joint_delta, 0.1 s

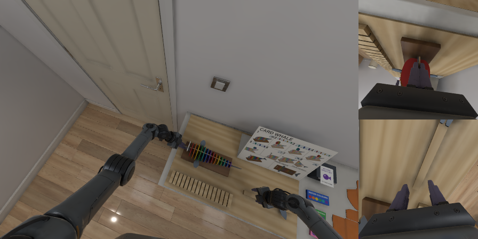R joints -20 58 -29 87 -37 -27 -32, 193 -461 91, 0 0 -100, -95 -31 0, 50. L joints 27 -1 -11 28 -61 -38 -47, 421 6 112, -16 -62 -77, 97 -24 0, 4. Torso joints 771. Base. Camera 218 8 1040, 39 5 -92, 13 -99 0

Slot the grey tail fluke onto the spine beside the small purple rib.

R473503534430513562507500 L504499499491501499496496 B500500500
